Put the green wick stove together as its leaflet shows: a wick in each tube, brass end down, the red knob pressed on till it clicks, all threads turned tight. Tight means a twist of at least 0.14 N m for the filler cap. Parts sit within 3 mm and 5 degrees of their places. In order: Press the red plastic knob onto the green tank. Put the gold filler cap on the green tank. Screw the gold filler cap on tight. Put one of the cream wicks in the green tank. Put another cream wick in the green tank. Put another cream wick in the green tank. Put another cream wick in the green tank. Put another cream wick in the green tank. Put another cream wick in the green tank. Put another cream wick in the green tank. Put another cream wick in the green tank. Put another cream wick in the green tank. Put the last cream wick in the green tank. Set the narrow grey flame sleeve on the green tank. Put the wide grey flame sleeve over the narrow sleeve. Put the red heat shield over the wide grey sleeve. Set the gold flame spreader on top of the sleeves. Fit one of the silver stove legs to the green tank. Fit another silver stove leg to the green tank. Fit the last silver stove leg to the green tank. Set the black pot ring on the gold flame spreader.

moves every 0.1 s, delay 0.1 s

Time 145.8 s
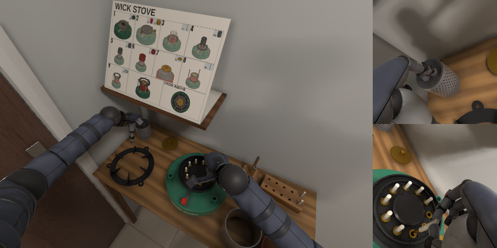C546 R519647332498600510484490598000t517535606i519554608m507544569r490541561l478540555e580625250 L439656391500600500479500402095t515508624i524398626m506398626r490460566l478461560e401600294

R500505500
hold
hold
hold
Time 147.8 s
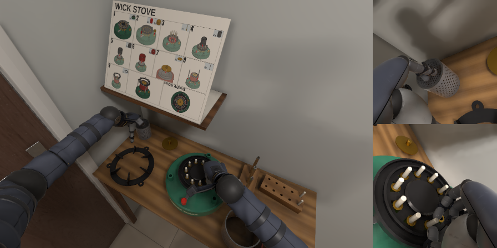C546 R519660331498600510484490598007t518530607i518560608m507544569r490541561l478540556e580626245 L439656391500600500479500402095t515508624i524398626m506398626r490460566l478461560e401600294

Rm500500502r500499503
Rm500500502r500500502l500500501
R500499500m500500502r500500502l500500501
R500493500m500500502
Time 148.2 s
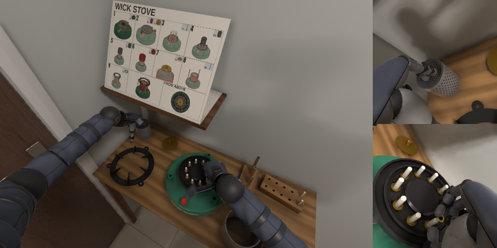C546 R519659331498600510484490598008t518530606i518564608m507544572r490540565l478540558e580626245 L439656391500600500479500402095t515508624i524398626m506398626r490460566l478461560e401600294

R501486499m500500502
R506481496l501499501
R514480492500501500500
R528484485500502500500e525493487
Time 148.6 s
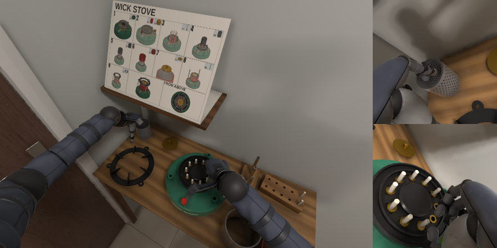C546 R522652330498600510485490598008t518530606i518564608m507544574r490540566l479539559e583625245 L439656391500600500479500402095t515508624i524398626m506398626r490460566l478461560e401600294

R540490478500503500500e535490477
R547495475500503500500
R549500475500503500500
R550504477500503500500
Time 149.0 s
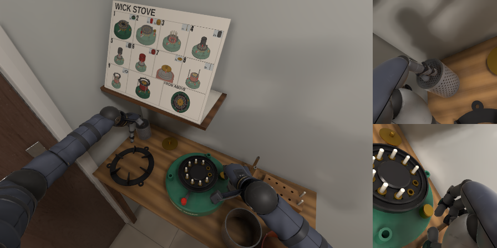C546 R541650320499599510489490599008t518530606i518564608m507544574r490540566l479539559e598620233 L439656391500600500479500402095t515508624i524398626m506398626r490460566l478461560e401600294

R551507480499503500500
R551510484499504500500
R552512487500504500500
R553513490500504500500e530467476
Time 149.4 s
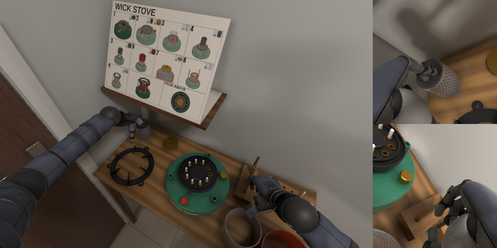C546 R563654313499600510494490599008t518530606i518564608m507544574r490540566l479539559e613608219 L439656391500600500479500402095t515508624i524398626m506398626r490460566l478461560e401600294

R553514492500504500500e526467481
R553515496500505500500e520472486
R552517500500505499500e515477491
R552518504500506499500
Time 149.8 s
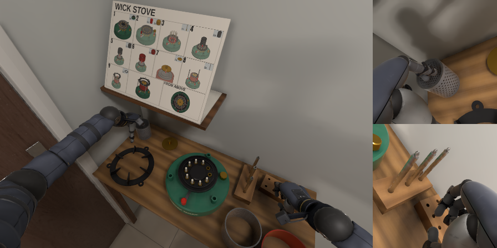C546 R588661311500600510502490600008t518530606i518564608m507544574r490540566l479539559e623596213 L439656391500600500479500402095t515508624i524398626m506398626r490460566l478461560e401600294

R551518506500506500500
R548517508500506500500
R542516510500506500500
R530513509500504500500
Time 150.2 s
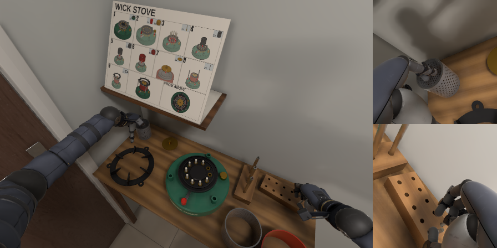C546 R605668314501600510510490599008t518530606i518564608m507544574r490540566l479539559e625593214 L439657391500600500479500402095t515508624i524398626m506398626r490460566l478461560e401600294

R518509506500503500500
R508504503
hold
hold
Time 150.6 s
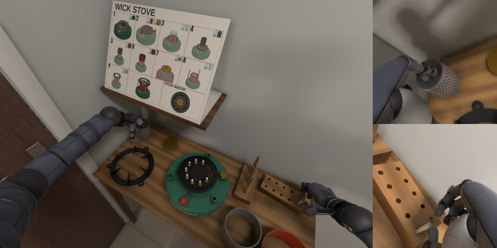C546 R610670316501600509512491599008t518530606i518564608m507544574r490540566l479539559e625593215 L439657391500600500479500402095t515508624i524398626m506398626r490460566l478461560e401600294

R500505499t500501500
R500510500t500502499i500498499m500500499r500500499
R499511500t500502500i500498500m499500501r500500501
R499510500i500498499m499500500r500500499
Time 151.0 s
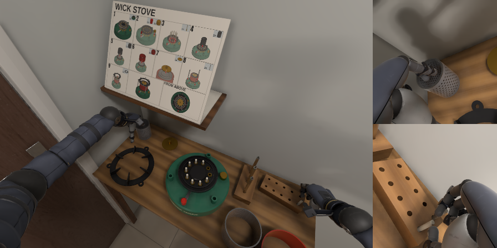C546 R610673316501600509512491599006t518532606i518562607m506544573r490540566l479539559e623595216 L439657391500600500479500402095t515508624i524398626m506398626r490460566l478461560e401600294

Rt500501500m500500498r500501498l500500498
R500502500t500500501i500500501m500500501r500500501l500500501
Ri500500501m500500501r500500501l500500501
hold
Rt500504500i501496500
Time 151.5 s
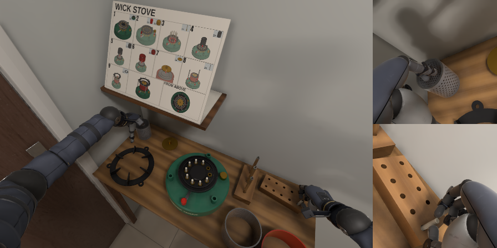C546 R610675316501600509512490599005t518532607i518562608m506543574r490540566l479539560e623596216 L439657391500600500479500402095t515508624i524398626m506398626r490460566l478461560e401600294

Rt500505500i501495500
Ri500495500
Ri500495500
Ri500495500
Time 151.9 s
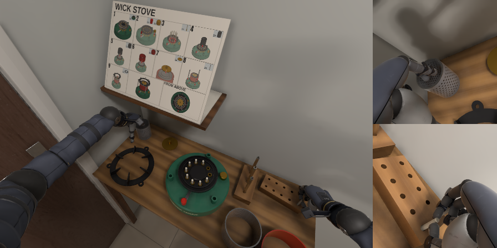C546 R610675316501600510512490599000t518537607i518557608m506543574r490540566l479539560e623596216 L439657391500600500479500402095t515508624i524398626m506398626r490460566l478461560e401600294

Rt500498498i500498498
R500499500t500499498m500500497r500500497l500500498
R500493500t500503498i500497498
R500485500m500500497r500500497l501500497
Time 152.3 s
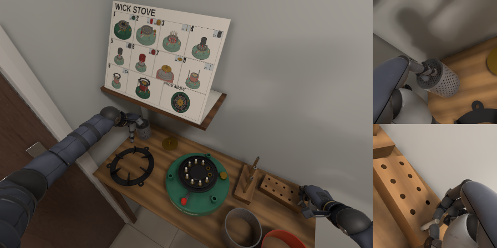C546 R610674316501600509512490599000t517535606i519555607m506544572r490540564l478539558e623596216 L439657391500600500479500402095t515508624i524398626m506398626r490460566l478461560e401600294

R500474500i500498500m500500497r500501498
R499467500r500501498l500501498
R492467500t501502499
R481471499500499500500m500500499
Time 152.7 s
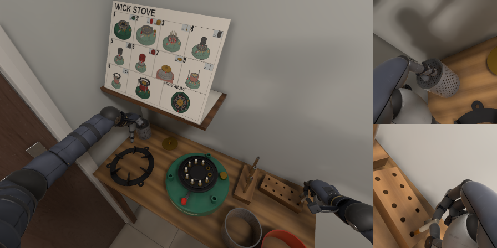C546 R609662316501600510512490599000t517536606i519555608m506544569r490541561l479540555e627589214 L439657391500600500479500402095t515508624i524398626m506398626r490460566l478461560e401600294

R467475501500498500500
R455477502
R448481504500498500500
R446484506
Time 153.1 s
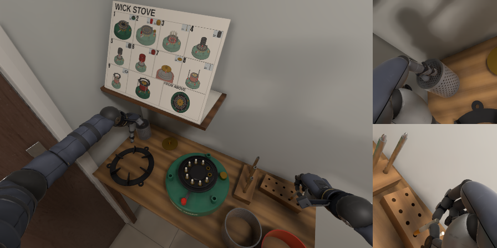C546 R592652317501600510510490599000t518536606i519555608m506544568r490541561l478540555e625594216 L439657391500600500479500402095t515508624i524398626m506398626r490460566l478461560e401600294

R445486508500499500500e479532522
R445488510500499500500
R446490512500498500500
R446491514
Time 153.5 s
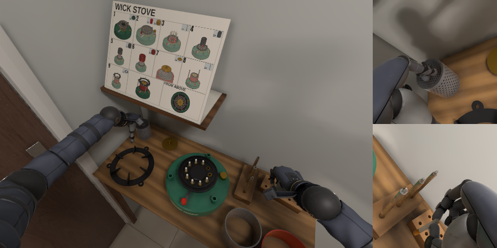C546 R566646321501600510508490599000t518536606i519555608m506544568r490541561l478540555e614608226 L439657391500600500479500402095t515508624i524398626m506398626r490460566l478461560e401600294

R446491517
R447493519500499500500
R448494522
R450495525500499500500e460514541
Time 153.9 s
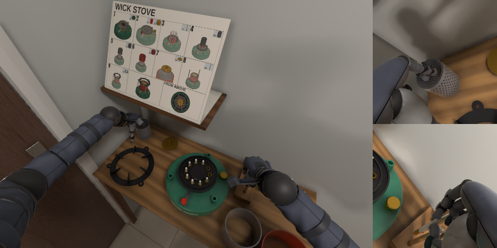C546 R546643329501600510507490599000t518536606i519555608m506544568r490541561l478540555e597619242 L439657391500600500479500402095t515508624i524398626m506398626r490460566l478461560e401600294

R451496528500499500500e460508541
R454498530500499500500
R461501529
R470504525
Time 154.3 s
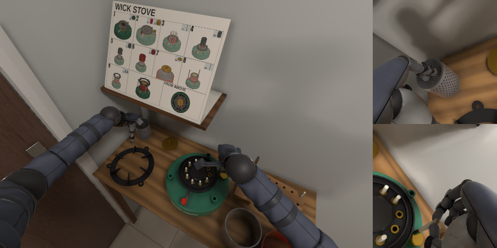C546 R525643342501600509506491599000t518536606i519555608m506544568r490541561l478540555e580622258 L439657391500600500479500402095t515508624i524398626m506398626r490460566l478461560e401600294

R483508515
R494511506
hold
R501502499
